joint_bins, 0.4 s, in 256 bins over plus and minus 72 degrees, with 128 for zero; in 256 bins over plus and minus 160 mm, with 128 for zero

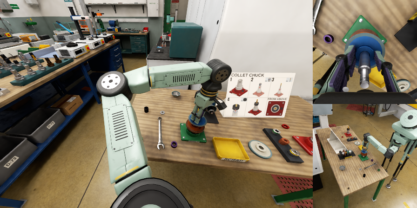R joints -21 108 78 111 68 94 60, 574 -269 151, 0 0 -100, 47 -88 0, 42. Torso joints 618. Base. Head -7 41. Camera 240 -10 555, 75 -9 -66, -12 -99 0

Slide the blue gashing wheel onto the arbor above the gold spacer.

128 128 129 128 129 127 128 80 128 128 128 128 128 128
